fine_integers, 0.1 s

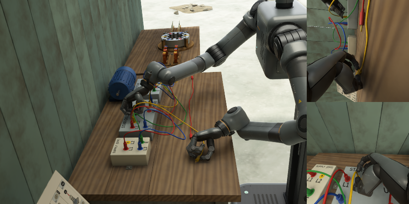R 669 118 87, -2 64 -76, 98 -13 -14, 4, tips 17 32 108, 25 61 109, 6 44 75, -13 40 67. L 394 322 10, 27 72 -64, -96 18 -20, 4, tips 17 -32 107, 25 -61 109, 6 -44 75, -13 -40 67. Base. Camera 361 1353 814, 15 -87 -47, -99 -12 -10
66856,11774,8712,-19409,-16209,-5668,412,1724,3180,10772,2525,6120,10876,560,4363,7495,-1311,4035,6684,39402,32222,972,-15595,17105,4924,372,1706,-3197,10737,2521,-6073,10851,560,-4365,7488,-1311,-4027,6668,0,0,0

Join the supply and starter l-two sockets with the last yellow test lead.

66854,11749,8732,-19409,-16211,-5672,448,1714,3177,10771,2533,6111,10880,560,4365,7507,-1326,4068,6683,39379,32226,1001,-15595,17086,4933,91,1706,-3347,10736,2420,-5666,10851,560,-4344,7422,-1319,-4039,6647,-2,0,1
